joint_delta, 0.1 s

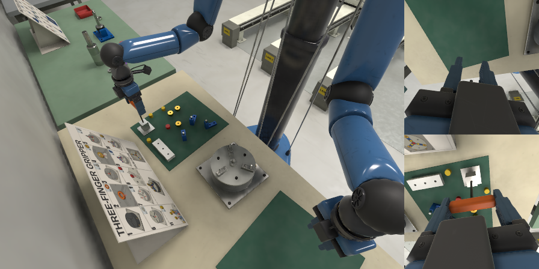R joints 10 18 81 0 -100 -8, 543 -293 159, 0 0 -100, -3 -100 0, 79. L joints 27 19 93 0 -111 -56, 490 426 223, 0 0 -100, -48 -88 0, 35. Torso joints 834. Base. Camera 730 320 763, -37 -44 -82, -72 69 -5

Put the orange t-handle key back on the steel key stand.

R500499488500513500490 B500500500
